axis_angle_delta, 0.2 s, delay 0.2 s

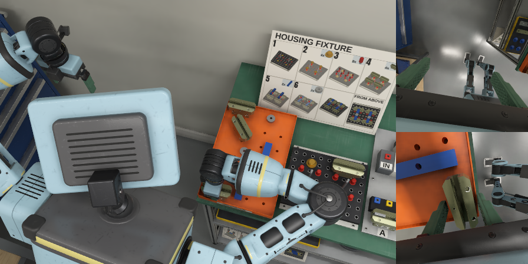R 335 -163 66, 0 0 -100, -100 -7 0, 53. L 414 293 361, 0 0 -100, 0 -100 0, 110. Base. Camera -37 -343 1294, 40 22 -89, 35 -93 -8

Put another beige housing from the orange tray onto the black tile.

right position: 0.0 0.0 -0.6; rotation: -0.08 -0.79 0.61 0.1
left position: 0.0 0.0 0.0
base: 0.0 0.0 0.0
